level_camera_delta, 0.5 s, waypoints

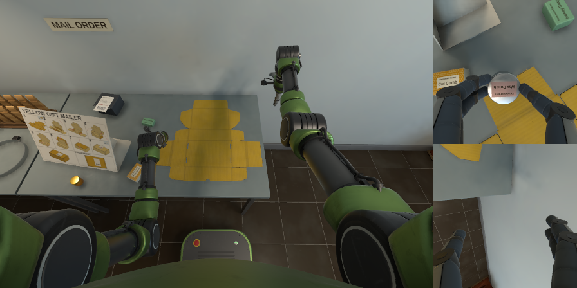R 290 679 707, 7 84 54, -8 -54 84, 126, tips 0 -75 146, 12 74 147, -12 74 147. L -319 846 468, -45 88 16, 60 16 79, 45, tips 0 31 145, 12 -30 146, -12 -32 147. Base. Head 0 60. Camera 924, 0 87 50, 100 0 0

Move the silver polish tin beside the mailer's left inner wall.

Ri500500500m500500500 L446511505514442466485t500489497i500508498m500512498 B500500500
